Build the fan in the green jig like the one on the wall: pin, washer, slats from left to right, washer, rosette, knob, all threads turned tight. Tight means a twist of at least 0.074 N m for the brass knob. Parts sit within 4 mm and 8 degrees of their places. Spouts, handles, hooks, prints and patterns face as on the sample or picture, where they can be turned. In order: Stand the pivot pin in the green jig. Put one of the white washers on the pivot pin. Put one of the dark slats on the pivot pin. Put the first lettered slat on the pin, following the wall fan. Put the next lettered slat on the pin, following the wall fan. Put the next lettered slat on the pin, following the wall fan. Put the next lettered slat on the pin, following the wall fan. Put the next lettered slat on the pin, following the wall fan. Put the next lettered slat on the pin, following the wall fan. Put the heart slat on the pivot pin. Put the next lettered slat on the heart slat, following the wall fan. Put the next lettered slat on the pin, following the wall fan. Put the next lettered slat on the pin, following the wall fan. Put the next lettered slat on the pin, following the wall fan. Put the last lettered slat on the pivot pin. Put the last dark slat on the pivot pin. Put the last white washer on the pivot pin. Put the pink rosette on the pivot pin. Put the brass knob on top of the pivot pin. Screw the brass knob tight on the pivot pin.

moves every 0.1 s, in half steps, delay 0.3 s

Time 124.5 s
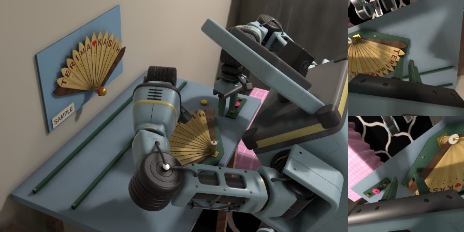C535 R552708554500600500431500428044e592663620 L497696488500600500418500443014e496657412

R528504575502460499500
R528510577500460500500
R528524571499464498500
R526548563502468499500
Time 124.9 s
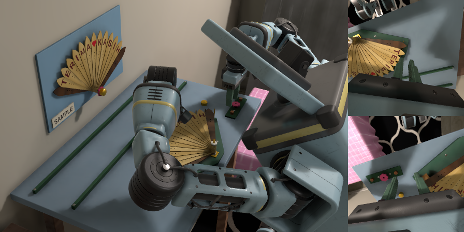C535 R559708570500600500455500411044e610668627 L497696488500600500418500443014e496658412

R518556547502474499500
R510546528500484500500
R505526513500492500500
R502510506
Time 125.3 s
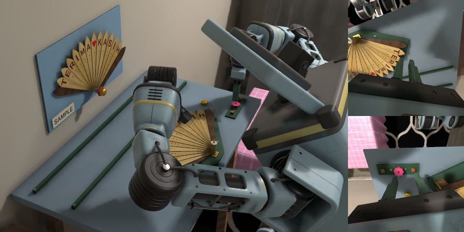C535 R564714586500600500480500402044e626676630 L497696488500600500418500443014e496658412

R501502502
hold
hold
hold
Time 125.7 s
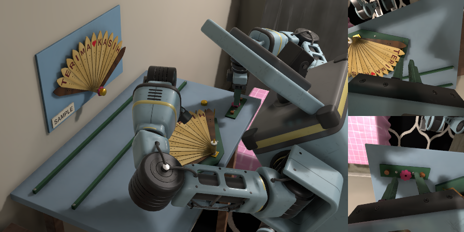C535 R566720590500600500488500401044e631679630 L497696488500600500418500443014e496658412

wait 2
R500504500
R500508500
R502516499
R502522499e506498500
R500518500
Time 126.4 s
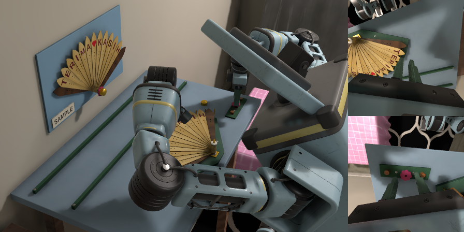C535 R566721590500600500488500401044e631679630 L497696488500600500418500443014e496658412

R498510501
R500506500
hold
hold
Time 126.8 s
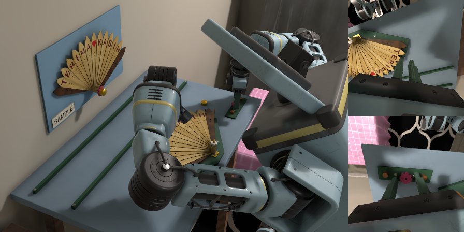C535 R566724590500600500488500401044e632679630 L497696488500600500418500443014e496657412

R499500498500500500481
hold
hold
R500500500500500500492
hold
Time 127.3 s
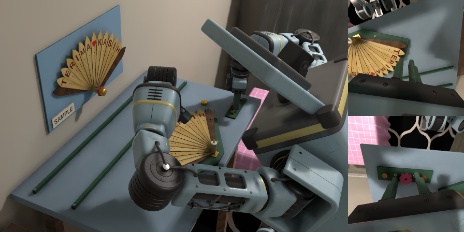C535 R566725590500600500488500401039e632679630 L497696488500600500418500443014e496657412

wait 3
R500486500
R500470500
R499442496500502500500
R493424486500506500500
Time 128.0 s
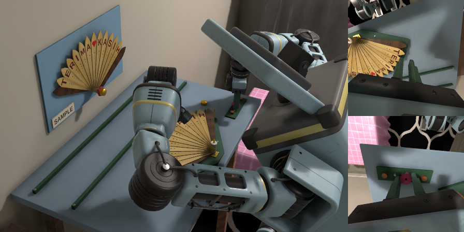C535 R566725590500600500488500401030e632679630 L497696488500600500418500443014e496657412

R478436453500514500500
R465462421500522500500e407466494 Le500500500
R456482403500528500500e389464483
R454494397500530500500e384470476
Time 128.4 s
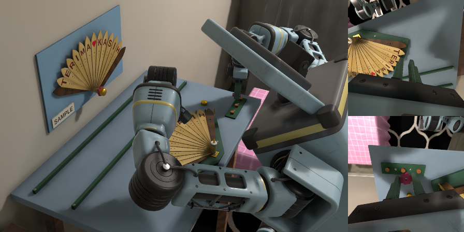C535 R565712587500600500484500401030e629676630 L498696488500600500418500443014e496657412

R454502397500530500500e385472467
R453502398498532501500e388472456
R452500396498532501500e391472446
R454500395498530501500e398468437
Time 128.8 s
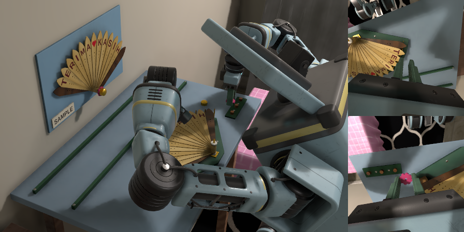C535 R556709566500600501465501406030e606669626 L497696488500600500418500443014e496657412

R454500395499530503500
R455500399499530503500
R457500405498528501500
R461500416500526500500
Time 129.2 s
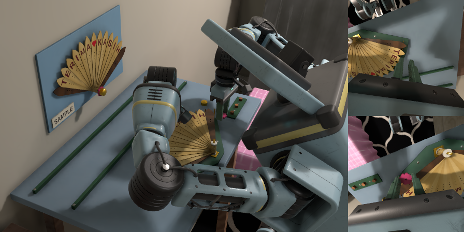C535 R546709544501600500444501417030e583662615 L497696488500600500418500443014e496658412

R472500438500520500500
R482500460498512501500e478486465
R492500482e494490487
Re498496494
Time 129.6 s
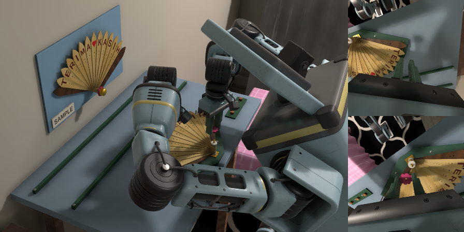C535 R538709524501600501429501430030e565658598 L497696488500600500418500443014e496658412

hold
hold
hold
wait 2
R506502494
